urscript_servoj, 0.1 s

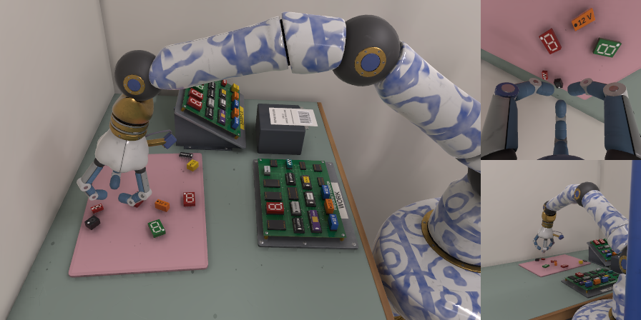R joints 8 51 6 57 -1 56 -102, 734 -36 76, 29 5 -96, -14 99 2, 24, tips 0 -20 132, 17 10 133, -18 10 133. Torso joints 483. Base. Camera 534 484 594, -5 -78 -63, -100 1 6
servoj([0.1367, 0.8874, 0.1132, 0.9883, -0.0126, 0.9786, -1.7788])
rq_move(211)
set_thumb([0.000, -0.020, 0.132])
set_index([0.017, 0.010, 0.133])
set_middle([-0.018, 0.010, 0.133])
set_torso([0.483])
set_base([0.000, 0.000, 0.0000])

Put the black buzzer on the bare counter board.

servoj([0.1512, 1.0775, 0.1984, 0.6982, -0.0182, 1.0678, -2.0013])
rq_move(212)
set_index([0.018, 0.010, 0.133])
set_middle([-0.017, 0.010, 0.133])
